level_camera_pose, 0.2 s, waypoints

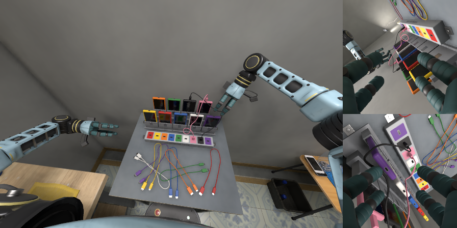R 239 398 388, -38 90 -19, -49 -37 -79, 43, tips 19 -29 131, 19 30 131, -19 30 131, -19 -30 131. L -284 471 312, 98 21 -1, -16 78 60, 43, tips 19 30 131, 19 -29 131, -19 -30 131, -19 30 131. Base. Camera 621, 0 75 67, 100 0 0
R560600347462590481451463421043t500500500i500500500m500500500r500500500 L429618328598521499484578560043t500500500i500500500m500500500r500500500 B500500500

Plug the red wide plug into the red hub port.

R556607331456583466434444450043 Lm500499499r500501500
